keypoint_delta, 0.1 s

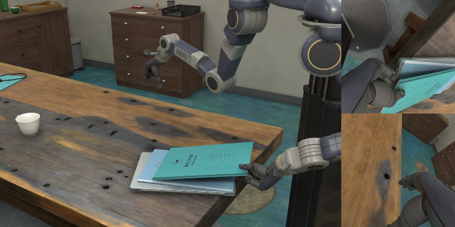R -89 574 1664, 0 100 0, -61 0 79, 96, tips 15 -12 123, 21 106 124, 4 106 125, -13 107 122, -28 104 102. L 208 611 980, -67 7 74, -5 -100 5, 0, tips 16 -41 124, 21 -54 125, 4 -53 124, -12 -52 121, -28 -51 109. Camera 698, -1 40 92, 100 1 0

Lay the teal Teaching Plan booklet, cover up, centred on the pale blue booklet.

R500500500t500501500i500499500m500500500r500500500 L502520501501519500503518497t504462478i498525487m501510495r500501499l500500500
